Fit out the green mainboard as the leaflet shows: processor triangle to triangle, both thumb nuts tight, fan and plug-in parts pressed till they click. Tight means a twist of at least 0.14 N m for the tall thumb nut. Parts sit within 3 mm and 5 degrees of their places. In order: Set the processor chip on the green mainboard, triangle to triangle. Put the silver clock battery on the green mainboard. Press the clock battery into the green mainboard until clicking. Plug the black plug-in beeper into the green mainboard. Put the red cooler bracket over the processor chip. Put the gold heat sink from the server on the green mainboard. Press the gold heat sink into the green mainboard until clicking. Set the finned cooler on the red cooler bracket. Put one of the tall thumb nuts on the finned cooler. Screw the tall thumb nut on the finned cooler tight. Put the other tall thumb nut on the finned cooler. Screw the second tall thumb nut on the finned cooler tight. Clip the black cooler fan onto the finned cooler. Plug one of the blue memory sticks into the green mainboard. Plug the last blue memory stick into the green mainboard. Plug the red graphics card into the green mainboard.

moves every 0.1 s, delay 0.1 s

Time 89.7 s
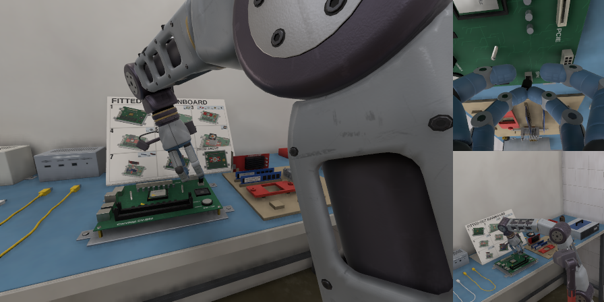C512 R477541360534594509474500596023t518481630i518519631m482505645r482492644e519484283 E481512

hold
hold
R500508502
hold
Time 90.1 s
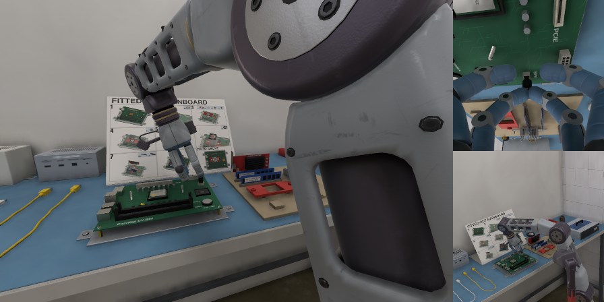C512 R477541361534594509474500596022t518481630i518519631m482506646r482493643e518484284 E481512

Rr500501501
Rm500496499
R500501501
R500487501
R501480501
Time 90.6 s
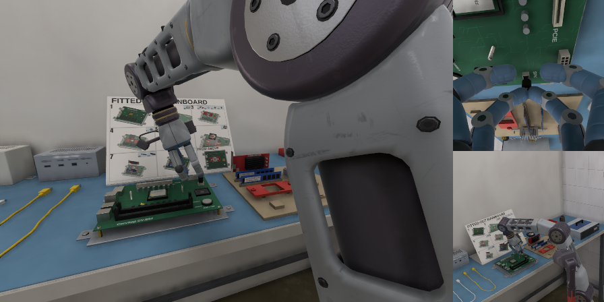C512 R477540361533594509474500596022t518481630i518519631m482505646r482492645e518484284 E481512

R501484500
hold
hold
hold
R500496499
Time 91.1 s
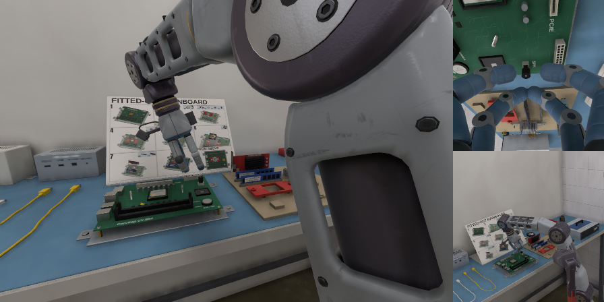C512 R477536362533594509474500597022t518481630i518519631m482505646r482492645e518485285 E481512

R500493498500500499500
R500494499
hold
hold
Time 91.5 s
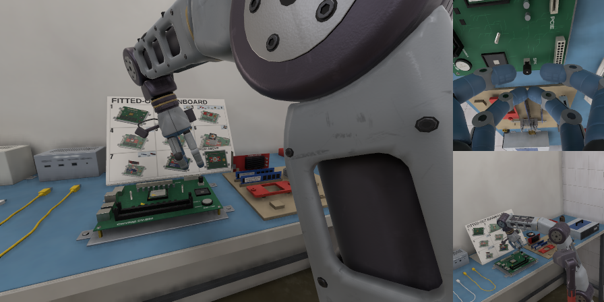C512 R477534362534594509474500597022t518481630i518519631m482505646r482492645e518485285 E481512

hold
Rt500496503i500504503m500502501r500497502
Rt500477510i500522511m500527506r500473506
Rt500447510i500553511m500564501r500439501
Rt500430496i500572497m500585485r500418486
Rt500442486i500562486m500573476r500430477
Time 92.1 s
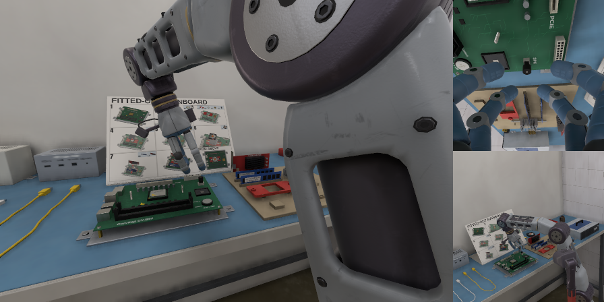C512 R477534362534594509474500597093t518444643i518553644m482544653r482454652e518485285 E481512

hold
hold
Rt500497498i500504497
hold
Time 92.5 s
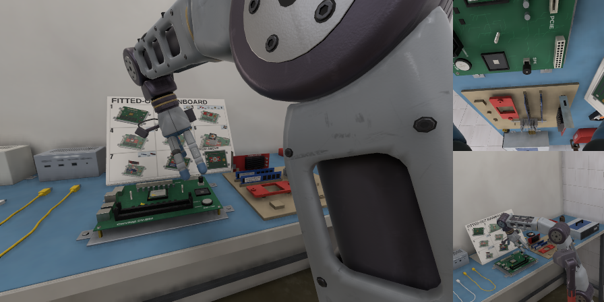C512 R477534362534594509474500597126t518400627i518601629m482601629r482399629e518485285 E481512

R503491499502502502500t500504504i500495503m500496503r500504503
R508476499505506505500t500508507i500491505m500492505r500508505
R518470498509513510500t500511509i500488507m500488507r500512507
R529480498513521516500t500511509i500489508m500488508r500512508
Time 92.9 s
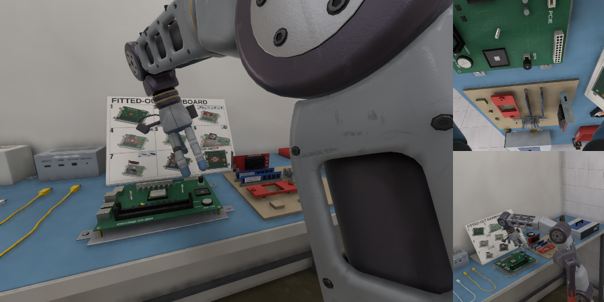C512 R478528362530595511479495598126t518405632i518595633m482597632r482404633e521483281 E481512

R537492497516526521500t500511508i500489508m500488508r500511508
R540499497517528523500t500511507i500488508m500489508r500511508
R539502497516528524500t500506503i500493504m500494504r500506504
R539503497515527524500t500503502i500494504m500494504r500507504
